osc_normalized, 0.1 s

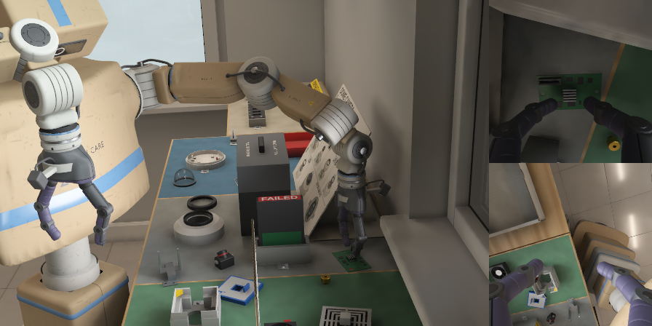R 327 -235 1048, 0 0 -100, -97 -25 0, 64, tips 0 -40 146, 0 40 147. L 532 341 800, 0 0 -100, 75 -66 0, 30, tips 0 24 146, 0 -23 146. Base. Camera 1093 -874 1526, -53 77 -36, 84 55 -6

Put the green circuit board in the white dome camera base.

[0.000, 0.000, 0.000, 0.000, 0.000, 0.000, -0.02, 0.000, 0.000, 0.000, 0.000, 0.000, 0.000, 0.000, 0.002, -0.018, 0.000, 0.001, -0.007, 0.51, 0.000, 0.000, 0.000, 0.000, 0.000, 0.000, 0.000, 0.000, 0.000]
